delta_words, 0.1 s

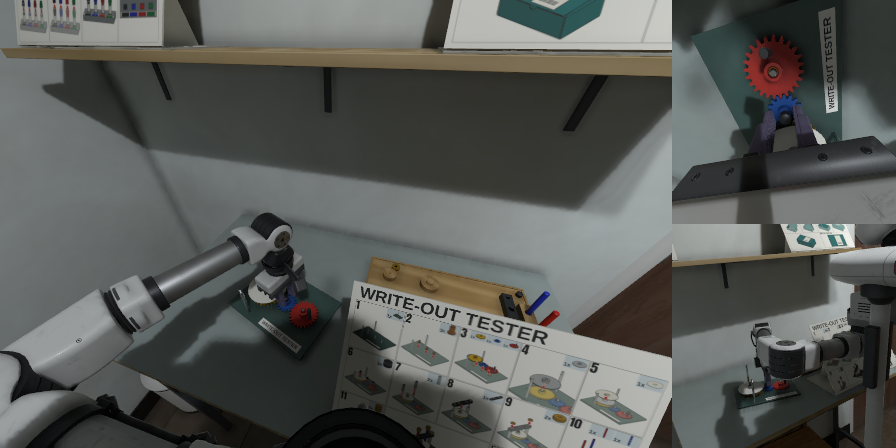R -129 526 352, 0 100 0, -57 0 -82, 26. Base. Camera 1474, 0 62 78, 100 0 0

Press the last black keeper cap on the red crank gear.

R up 3 B500500500
